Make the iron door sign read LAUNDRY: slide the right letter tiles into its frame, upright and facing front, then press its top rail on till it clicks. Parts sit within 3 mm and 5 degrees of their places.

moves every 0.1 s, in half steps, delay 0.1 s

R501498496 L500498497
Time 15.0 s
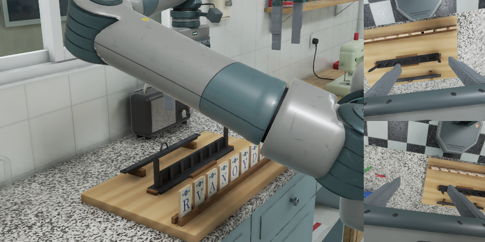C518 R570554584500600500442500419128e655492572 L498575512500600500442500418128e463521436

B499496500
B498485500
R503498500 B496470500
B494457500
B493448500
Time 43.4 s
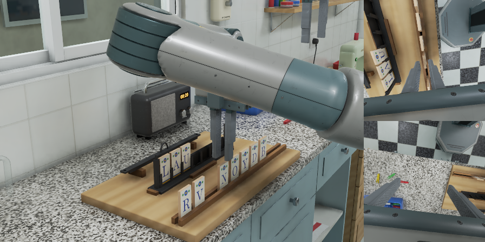C518 R598554614500600500442499419128e683492602 L518607504500600500581500442022e482526428

hold
L501524499
L501548499
L501558499
L500552497
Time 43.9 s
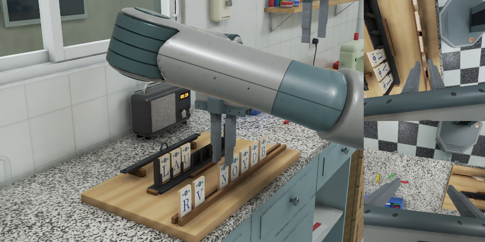C518 R598554614500600500442499419128e683492602 L518612504500600500582500442022e481528429

L501532499
L503516497500502500500
hold
L501500496500500500478
L500500497
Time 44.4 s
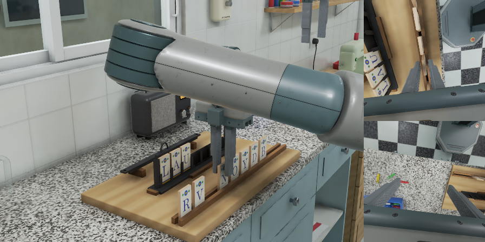C518 R598554614500600500442499419128e683492602 L519617504500600500581500441021e480532430

hold
hold
L500496497
L500478497e506484497
L501456499e508470491
L501422499e515454489
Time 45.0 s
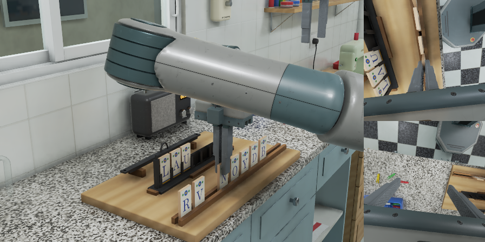C518 R598554614500600500442499419128e683492602 L518616504500600500581500442006e480532430

L500398500e518446487
L495384512e521442495
L487388529e520446510
L474414560e517462540
L463444588e513480569
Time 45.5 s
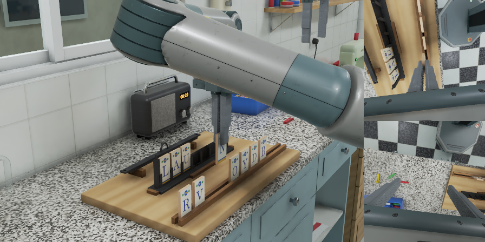C518 R598553613500600500442500419128e683492602 L517596507500600500581500442006e484521428

L453472607e509496590
L450488617e508506597
L450498617e510512599
L451504612e511518597
L460514591e509522582
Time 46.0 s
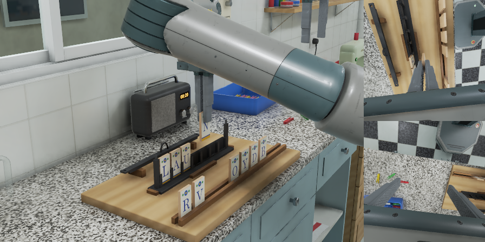C518 R598554614500600500442500419128e683492602 L508591529501600499581499442006e486519445

L469524566e505524559
L480522536
hold
L497504503
hold
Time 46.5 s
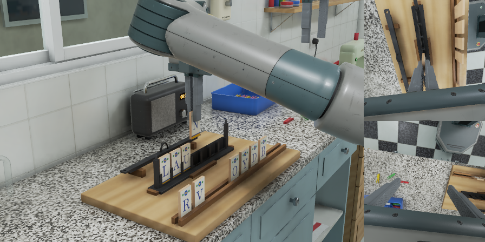C518 R598554614500600500442499419128e683493602 L503595540500600500581500442006e487523456

hold
hold
L501524499
L501546499
L500560497
L500558497
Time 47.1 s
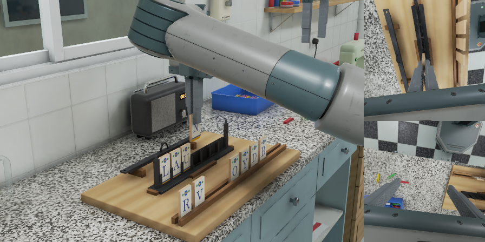C518 R598554614500600500442499419128e683493602 L503598540500600500581500442006e487524457

L500548497
L501538496
L501542496
L501548496
L500546497
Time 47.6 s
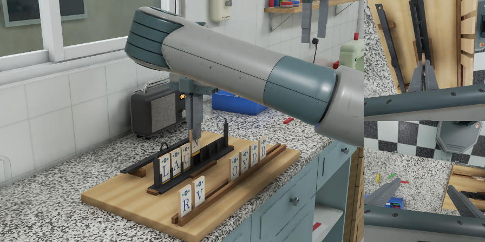C518 R598554614500600500442499419128e683493602 L503608540500600500581500442006e485530457

L500538497
L500522497
hold
hold
hold
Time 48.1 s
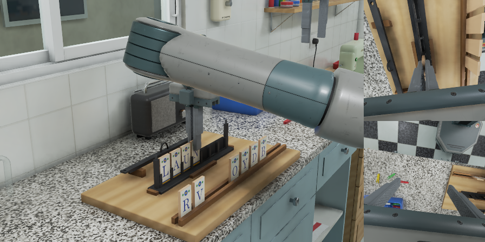C518 R598554614500600500442499419128e683493602 L503615540500600500581500442006e484534458

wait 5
L500500497500502500516
hold
hold
hold
L501486496e503490500
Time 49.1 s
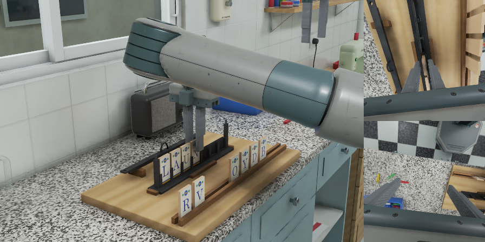C518 R598554614500600500442499419128e683493602 L502615540500600500581500441022e484534458

L501466496e506478497
L510440495
L524416495
L552418494
L586442489
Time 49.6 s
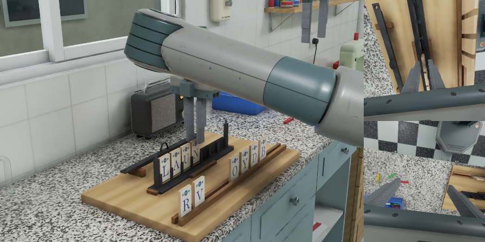C518 R598554614500600500442499419128e683493602 L504608540500600500581500441022e485529457

L616472487
L628488485e523468532
L634500485e526472540
L632506483e529474546
L615520484
